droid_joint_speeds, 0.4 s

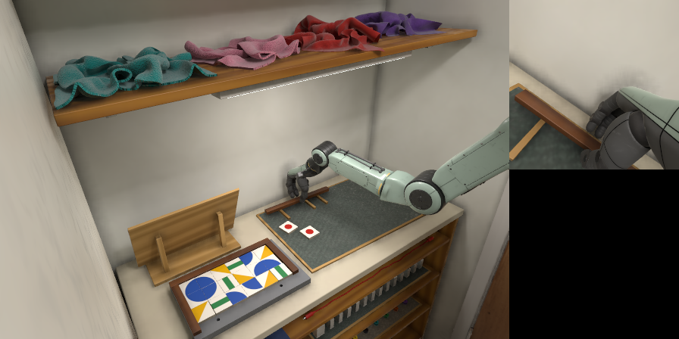R joints -15 29 69 -9 -61 15, 754 169 44, 0 0 -100, 100 3 0, 30, tips 19 32 148, 31 81 150, 8 81 150, -13 48 80. Torso joints 712. Camera -152 783 769, 79 -38 -48, -46 -89 -6

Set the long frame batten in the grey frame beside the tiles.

[0.00, 0.00, -0.04, 0.00, 0.04, 0.01, 0.74, 0.000, 0.000, 0.000, 0.000, 0.000, 0.000, 0.000, 0.000, 0.000, 0.000, 0.000, 0.000, 0.000]
